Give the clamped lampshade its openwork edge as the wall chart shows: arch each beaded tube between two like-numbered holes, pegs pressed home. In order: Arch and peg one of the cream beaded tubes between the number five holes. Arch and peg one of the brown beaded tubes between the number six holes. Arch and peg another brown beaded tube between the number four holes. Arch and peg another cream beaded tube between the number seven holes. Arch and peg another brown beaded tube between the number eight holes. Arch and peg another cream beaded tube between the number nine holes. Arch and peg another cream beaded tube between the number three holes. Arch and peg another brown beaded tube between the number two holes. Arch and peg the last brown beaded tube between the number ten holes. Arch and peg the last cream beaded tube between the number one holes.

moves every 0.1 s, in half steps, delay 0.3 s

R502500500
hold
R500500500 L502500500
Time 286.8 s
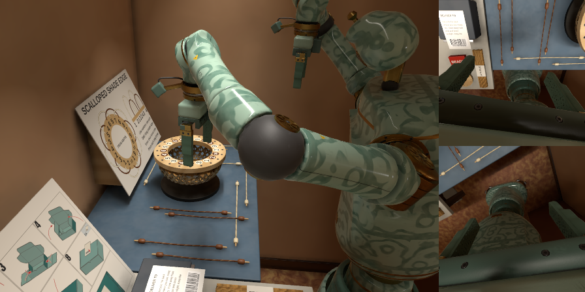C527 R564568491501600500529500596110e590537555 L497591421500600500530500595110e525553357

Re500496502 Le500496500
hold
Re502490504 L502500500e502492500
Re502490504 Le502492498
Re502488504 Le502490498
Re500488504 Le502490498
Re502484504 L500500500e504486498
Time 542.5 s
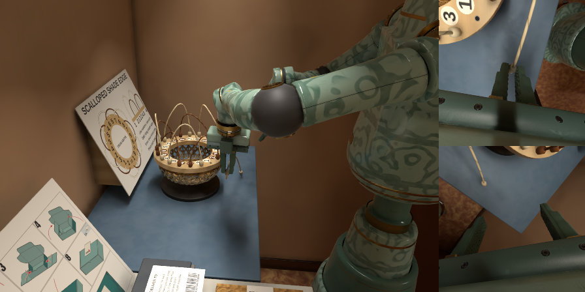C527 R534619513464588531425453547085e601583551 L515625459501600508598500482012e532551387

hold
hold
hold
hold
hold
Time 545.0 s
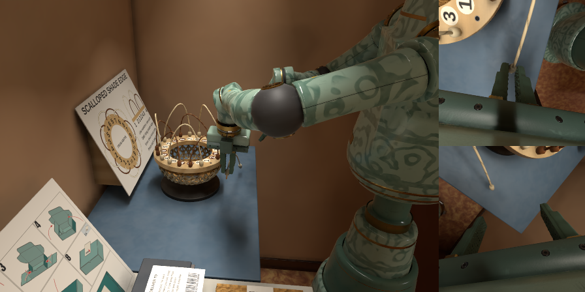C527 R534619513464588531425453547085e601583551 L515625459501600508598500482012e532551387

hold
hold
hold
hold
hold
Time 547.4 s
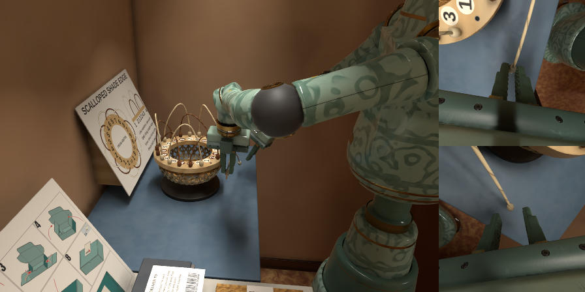C527 R529645512462591515430461560034e606587551 L515625459501600508598500482012e532551387

hold
R498506500
R494512503
R492516503500498500500
R490520505
R490518503500498500500
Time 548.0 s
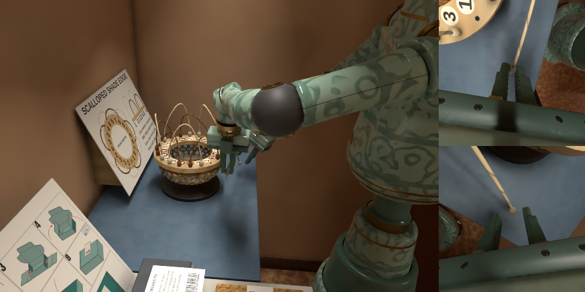C527 R528647513462591514430461560034e606587550 L515625459501600508598500483012e532551387

R492512503
R496506500
R500502500
hold
R502500500502500500466
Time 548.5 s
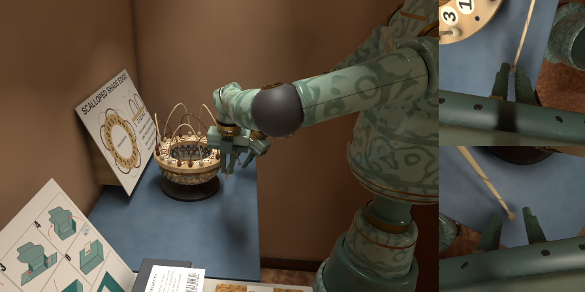C527 R526651514462591514429461559034e605587549 L515625459501600508598500482012e532551387

hold
hold
hold
R500498500498500502500
R498490498494504503500 L498496502504496502500
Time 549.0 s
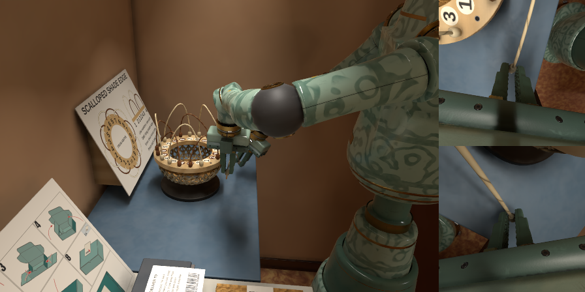C527 R526651514462591515429461559012e605588549 L515625459501600508598500482012e532551387

R497480494490510505500 L494492505510490503500
R495468487487518509500 L493490507517484504500
R494462483483522512500 L491488509521482506500
R494458483479524512500 L489486513523478506500
R492456483479524512500e508500503 L487484513523478506500
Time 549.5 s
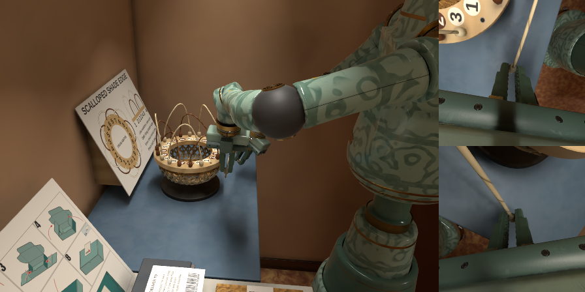C527 R525647512459590512436462567012e606588550 L514624460499599515599503489012e533551384

R490454483479526514500e506502501 L487486513523478506500
R490456483479526514500 L487486513525476507500
R492456481479526514500 L491486513525476505500
R490454481479526514500 L489484513525478505500
R490456483480526516500 L489486511525478505500
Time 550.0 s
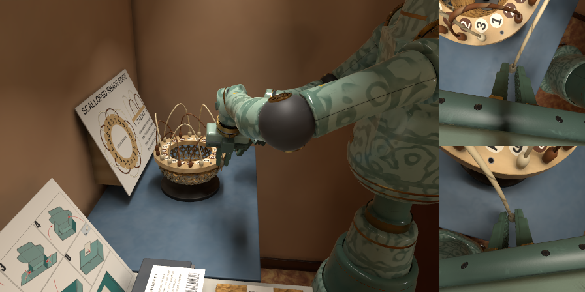C527 R523636507450586505458471586012e608589550 L511621464489593534599508512012e535553377

R490458483482526516500 L491484513525478505500
R488456483482526516500 L491486513525476503500
R490456481482526516500 L491486513525476503500
R488456481480526516500 L491486513525478503500
R486460483482524516500 L491490513523478504500
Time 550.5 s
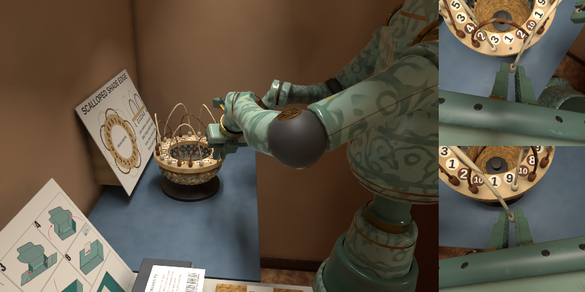C527 R520624502439579503484484597012e610593545 L508617468476583550594506535012e539558371

R481480488485520514500 L488504519519482504500
R473500491489516509500e490502483 L487518526514486502500
R471516495493510507500 L485526526508492501500
R475522497 L486528522504496502500
R486516500 L491518511
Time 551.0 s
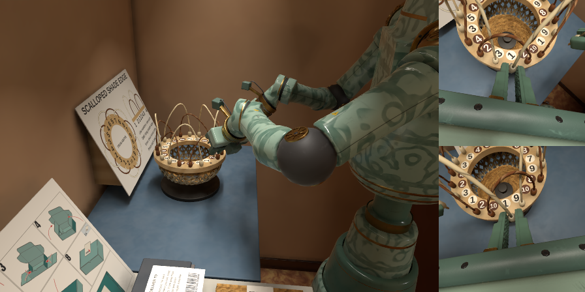C527 R515617498431572505505498600012e610595539 L505616472464572559586500552012e542565370

hold
hold
L502498500
R500500500 L502500502
R495504492502500500500 L504502504502500498500
